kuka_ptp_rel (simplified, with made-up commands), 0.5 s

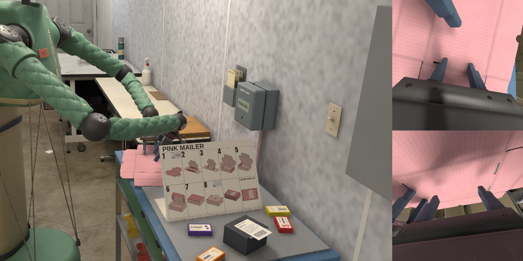R joints 57 15 -80 78 80 -104 47, 693 44 60, -48 -13 -87, 27 -96 0, 90. L joints 41 52 -74 110 64 -49 -21, 635 153 25, 14 -48 -86, -96 -28 0, 46. Torso joints 856. Base. Camera 1149 -1908 893, -12 94 -33, 99 15 6

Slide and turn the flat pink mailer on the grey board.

L: PTP_REL {A1 -0.03, A2 0.10, A3 0.61, A4 1.14, A5 -0.89, A6 -1.29, A7 4.05}
L: GRIP(61.2)
